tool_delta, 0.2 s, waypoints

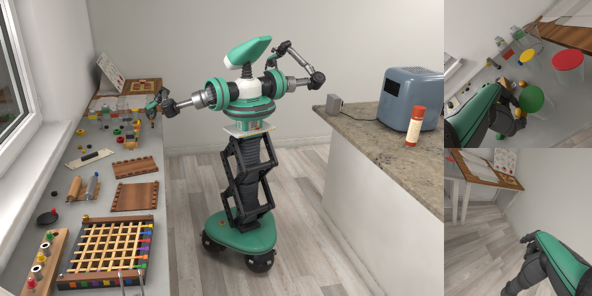R 354 631 2526, -1 100 0, -62 -1 79, 72, tips 15 -12 123, 15 105 124, 7 44 75, -10 40 66, -21 39 60. L -510 920 2349, -1 100 0, 99 1 14, 9, tips 15 -29 124, 15 -63 126, 7 -44 66, -9 -41 57, -21 -40 52. Base. Camera 962, 0 44 90, 100 1 0

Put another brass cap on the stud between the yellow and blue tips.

R500500500500500500499t500500500i500500501m500500500r500500500l500499501 L483484452500500513491t500492498i501509498m500500498r499499499l500500500
